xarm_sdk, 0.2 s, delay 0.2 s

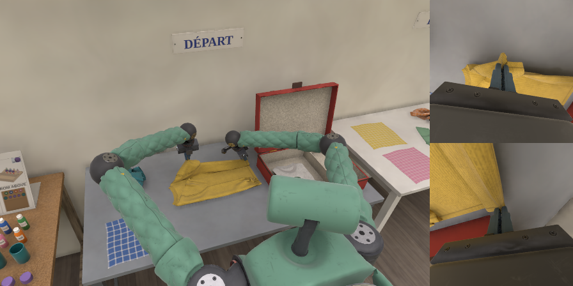R 909 -246 48, 12 -45 -88, 99 3 12, 4. L 922 97 133, 21 0 -98, 0 -100 0, 3. Base. Camera -269 357 1192, 74 -26 -62, -32 -95 1
right.set_servo_cartesian([909.3, -245.8, 47.9, 172.5, 27.0, 88.5])
right.set_gripper_position(30)
left.set_servo_cartesian([922.5, 97.1, 132.5, 179.9, -11.9, 0.0])
left.set_gripper_position(26)
base.move(0.0, 0.0, 0.0)

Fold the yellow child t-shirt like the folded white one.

right.set_servo_cartesian([921.6, -245.7, 38.4, 176.1, 27.8, 89.1])
right.set_gripper_position(45)
left.set_servo_cartesian([957.2, 96.4, 110.4, 179.9, -6.3, -0.1])
left.set_gripper_position(0)
